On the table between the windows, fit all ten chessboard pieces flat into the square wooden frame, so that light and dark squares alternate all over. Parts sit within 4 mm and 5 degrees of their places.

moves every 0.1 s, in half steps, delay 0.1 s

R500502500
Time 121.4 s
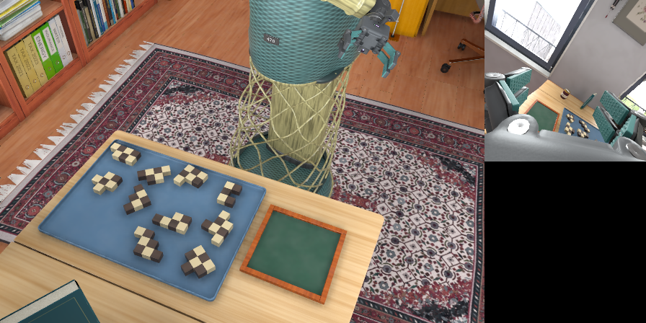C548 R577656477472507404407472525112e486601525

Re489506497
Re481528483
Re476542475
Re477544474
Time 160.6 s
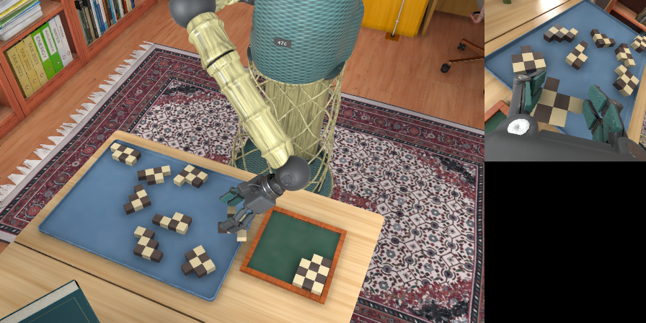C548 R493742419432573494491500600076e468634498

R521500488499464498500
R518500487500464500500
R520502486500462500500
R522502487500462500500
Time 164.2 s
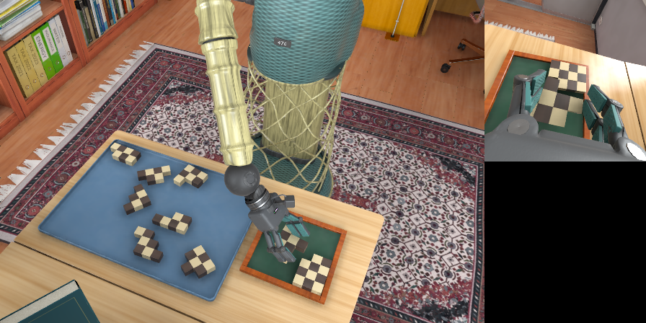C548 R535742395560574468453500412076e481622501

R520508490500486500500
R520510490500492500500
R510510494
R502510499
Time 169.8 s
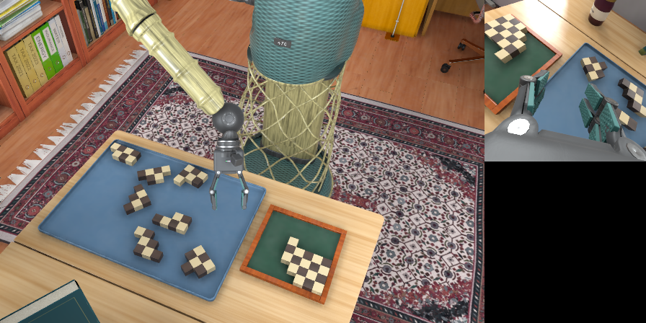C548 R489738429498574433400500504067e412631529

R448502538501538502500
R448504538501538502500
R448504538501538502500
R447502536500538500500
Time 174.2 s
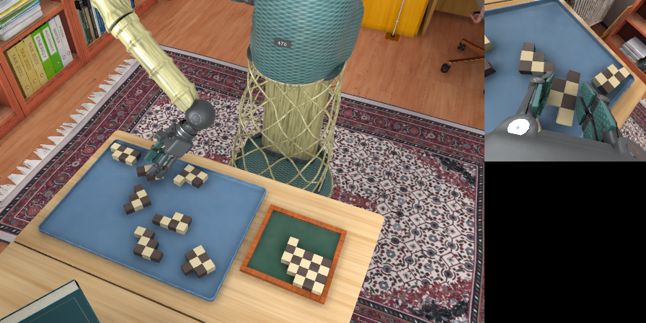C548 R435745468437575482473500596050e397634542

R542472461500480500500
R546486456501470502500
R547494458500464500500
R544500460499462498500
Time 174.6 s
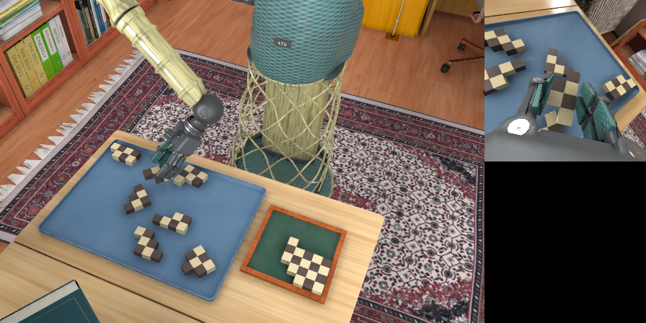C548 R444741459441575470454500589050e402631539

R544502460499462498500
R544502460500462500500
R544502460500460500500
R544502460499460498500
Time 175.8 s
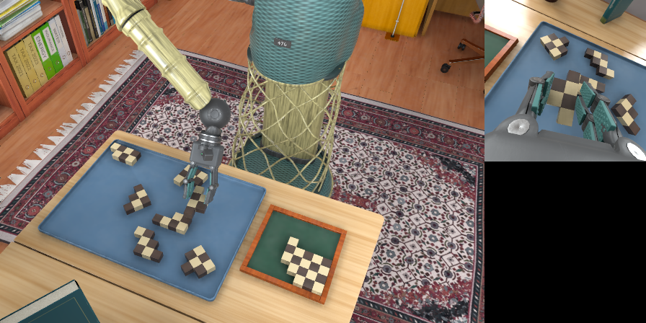C548 R473741433485575436402499522050e407631534

R545502462499460498500
R545502462499460498500
R543502463499462498500
R545502462500462500500
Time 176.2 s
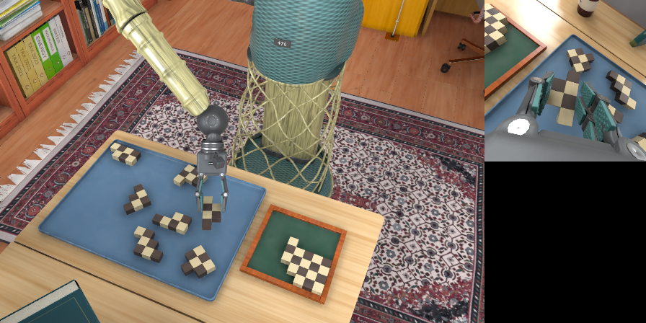C548 R482741424505575434400500493050e410630531

R545500462500462500500
R545500462500462500500
R544502465499462498500
R539502468499466498500
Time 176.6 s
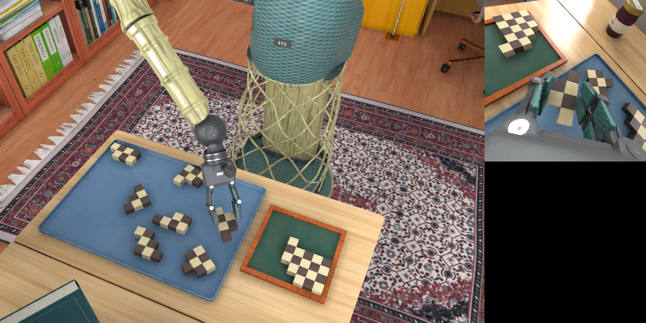C548 R492741416523575438407500464050e420625525

R535502470500468500500
R535500470500468500500
R537498469500470500500e659422462
R537500469501470502500e637452465
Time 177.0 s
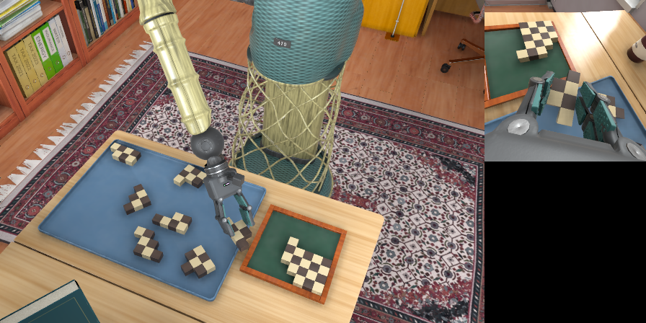C548 R500740409538575446418500443050e446612516

R537502469501466502500e613480468
R541502467500464500500e592498471
R544502465500462500500e576514471
R546502464498464501500e558524473
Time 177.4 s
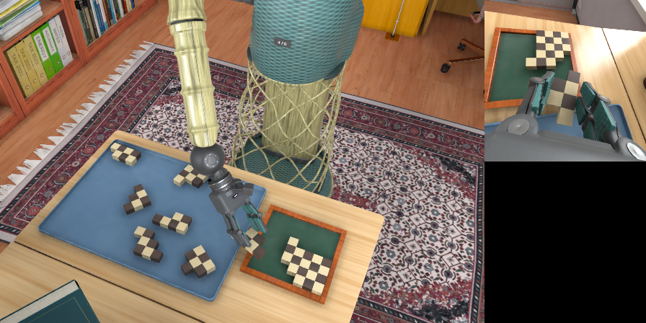C548 R509740401551575458437500423050e467613508

R544504465499466498500e552530474
R541504464499470498500e543534474
R543504463500476500500e538534478
R540506465498484501500e534528482
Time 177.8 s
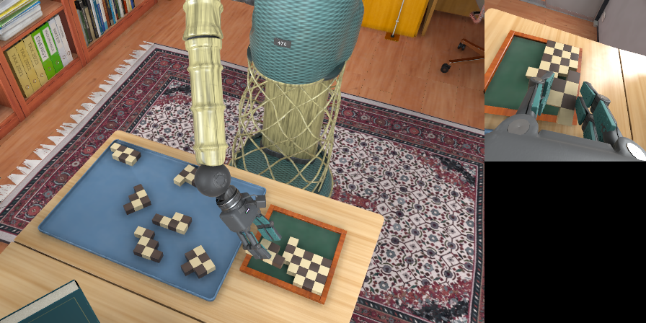C548 R518741393559575471456500410050e477622501

R531510474
R520510483499498498500
R509510492
R502510496
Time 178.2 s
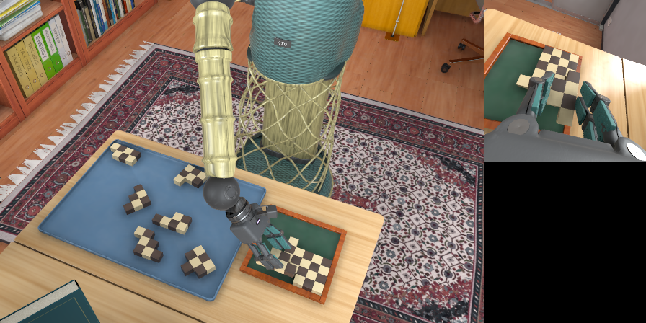C548 R523743389560575474460500408050e481628498

R499508498
R500508500
R501508502
R501506502
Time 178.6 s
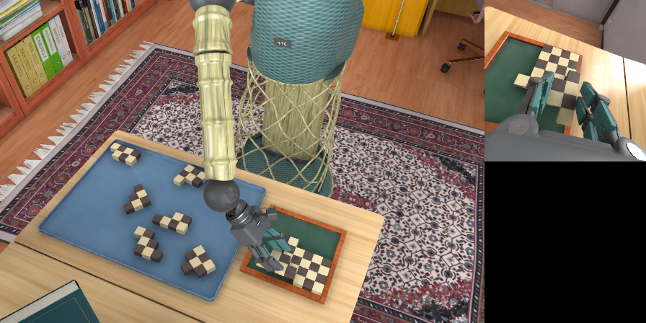C548 R523744389561575473459500409050e480629498

R500504500
R500504500
hold
hold
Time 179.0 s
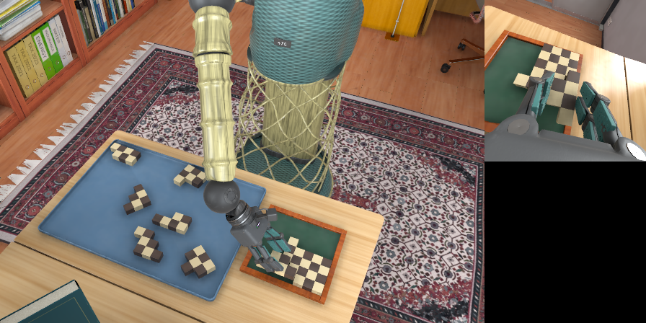C548 R523745389561575473459500409050e480629498

hold
R498508501
R497512502498498501500
R498514501
R501512502
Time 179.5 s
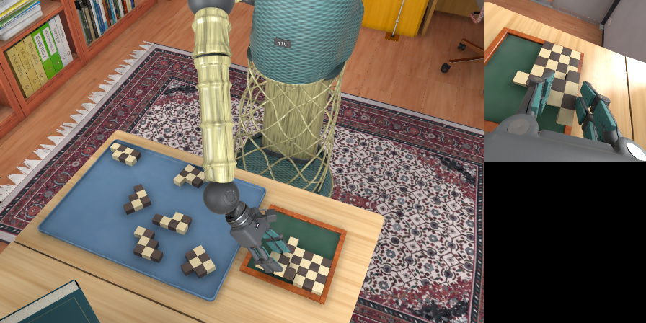C548 R523747389560575473460499408050e479630497

R501512502
R500512500
R501512502
R505512504
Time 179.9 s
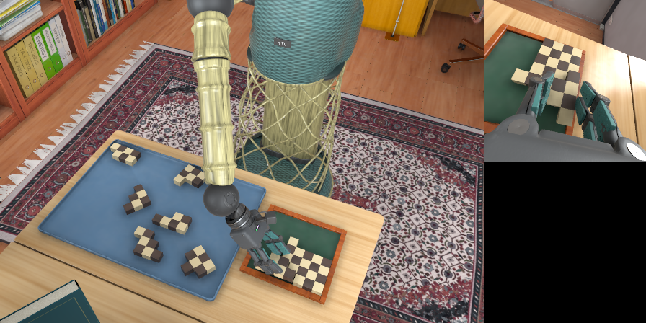C548 R523749389560575473460499408050e479632497

R505510504
R503508501
R500512500
R500514500
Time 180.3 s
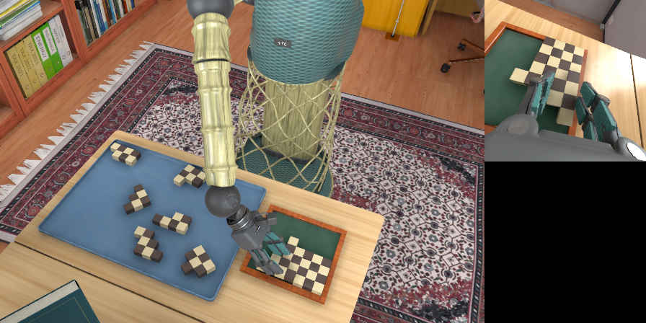C548 R523751390560575473460499408050e479633496

R500512500
R502508499
hold
hold
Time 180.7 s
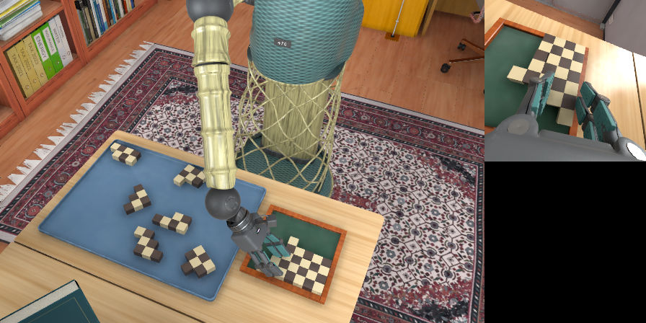C548 R524753390560575473460499408050e479634496

hold
R500502500501500502510
R500502500500500500509
R502502499500500500500
R500502500
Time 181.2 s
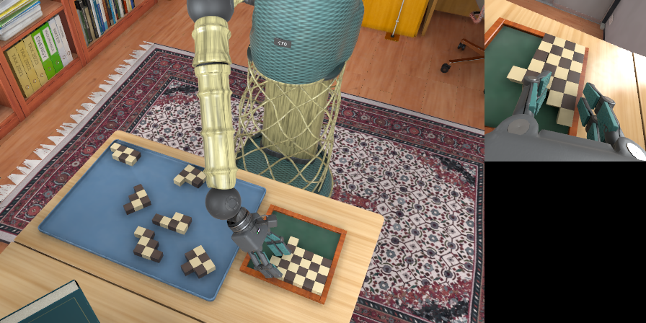C548 R524753389560575473460499408060e479634496

R500496500
R500484500
R495468503500502500533
R488452507500506500500
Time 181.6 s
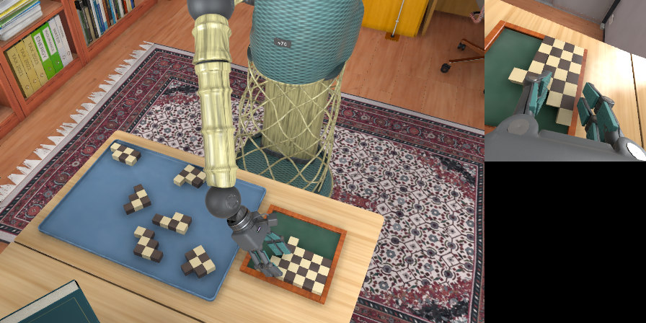C548 R523749390560575473460499409060e479631497

R473450514500514500500
R457462526500522500500
R444476531500530500500
R441488530500534500500
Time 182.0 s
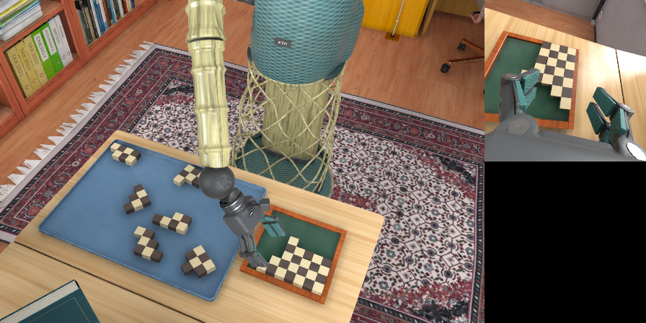C548 R515740395555575463445499416093e473618504

R444496531502538499500
R444500531502538499500
R442500532500538500500
R442502532500538500500
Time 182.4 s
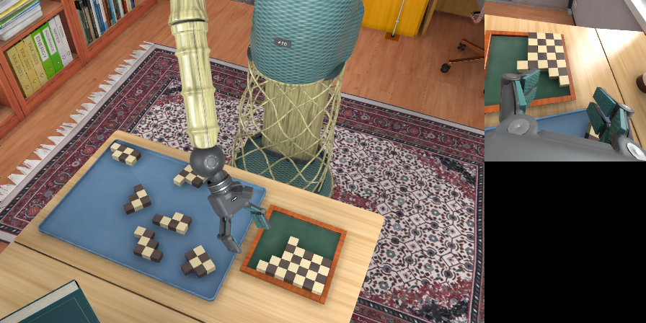C548 R502739401542575449424499436093e460611511

R444502531500536500500
R446504530500536500500
R448506531500536500500
R445506533500536500500e389534547
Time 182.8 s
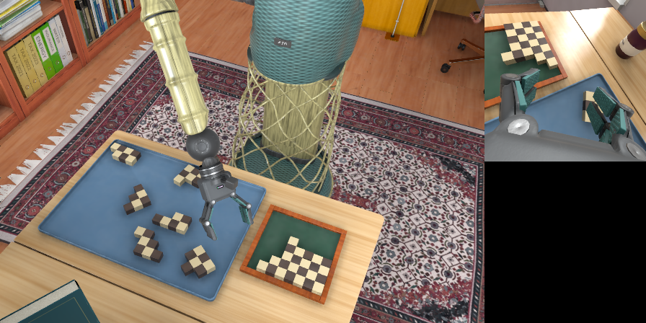C548 R490739408526575439409499460093e432617520

R442502532500536500500e419522543
R447500532500538500500
R447502532500538500500
R442504532500538500500
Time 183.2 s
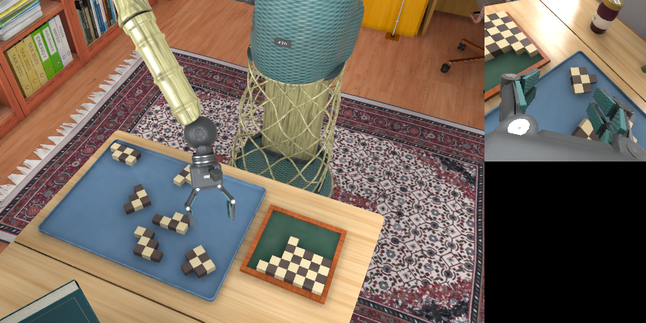C548 R477739415508575434401500487093e415625529

R442504532500536500500
R447502532500536500500
R445502533501538502500
R444504531501538502500
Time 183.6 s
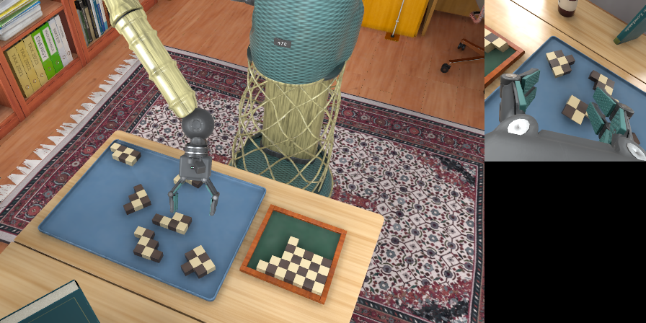C548 R465739423490575434401500515093e408627534

R442504532500538500500
R443504534500538500500
R443502534501538502500
R445502533501538502500
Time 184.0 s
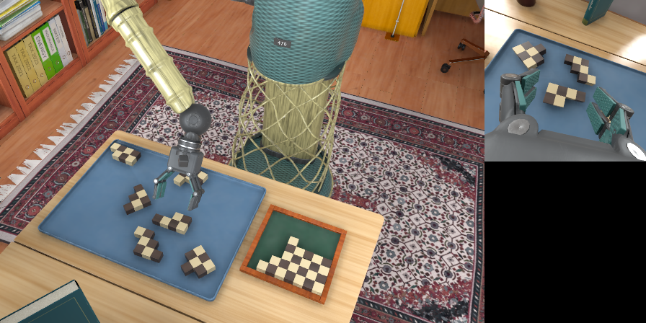C548 R452739430472575440410500543093e405627538

R444502531501540502500
R442504532501540502500
R445504533501538502500
R443504534501538502500
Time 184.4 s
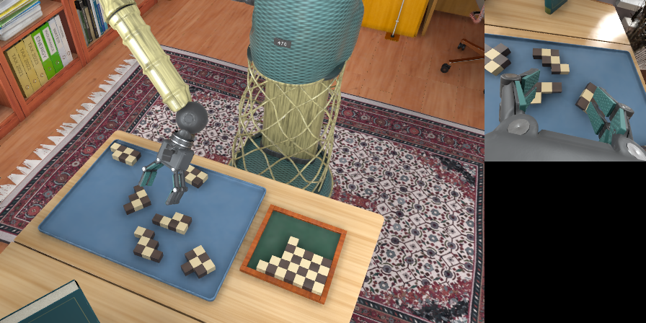C548 R439739437455575451426500567093e403627540

R443504534501538502500
R445508533498534501500
R448516531500528500500e493496511
R455528527501520502500
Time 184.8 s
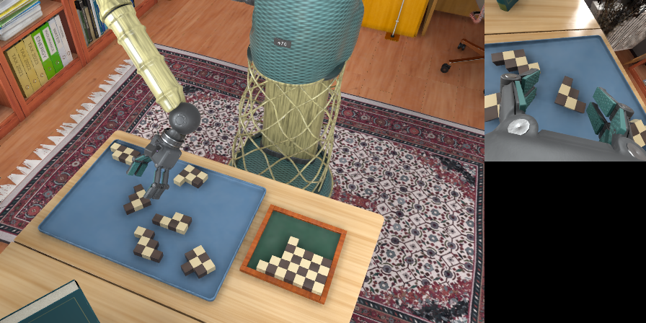C548 R427741445445574463445501584093e401628542

R467532519501512502500
R483528510500506500500
R493520504
hold
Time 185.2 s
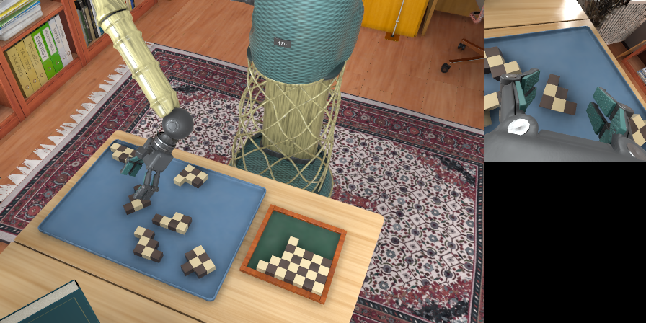C548 R422747448442574466450501587093e399631542

hold
hold
hold
hold
R502514499
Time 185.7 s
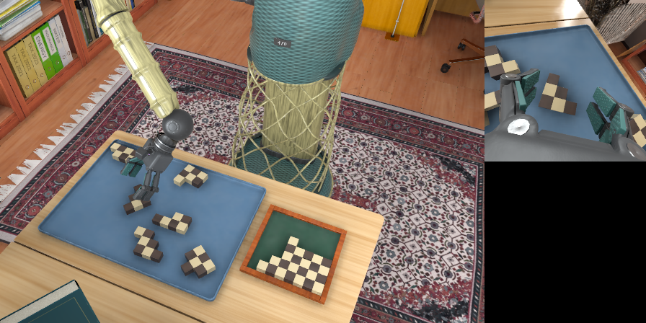C548 R422747447442574466450500587093e399631542

R502526496500502500500
R501530497
R502528499
R501520502
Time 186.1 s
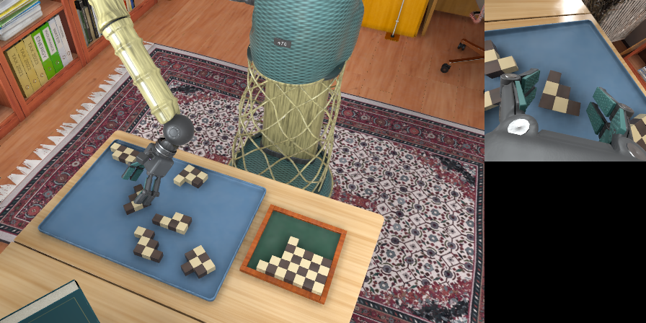C548 R423752447442574467451500587093e400634539

R501514502
hold
hold
R502502499500500500460
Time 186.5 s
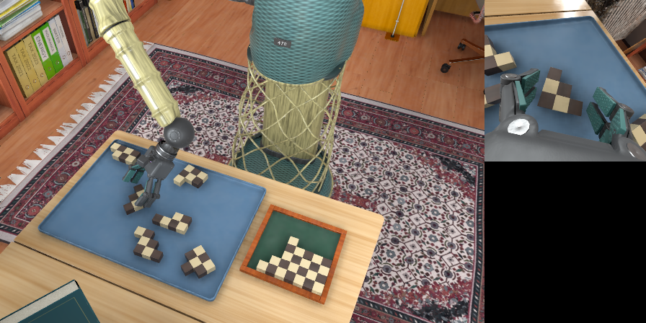C548 R422754447442574467451500587093e400635538

R502502499500500500460
R500502500501500502460
R501502502501500502460
R501502502500500500490
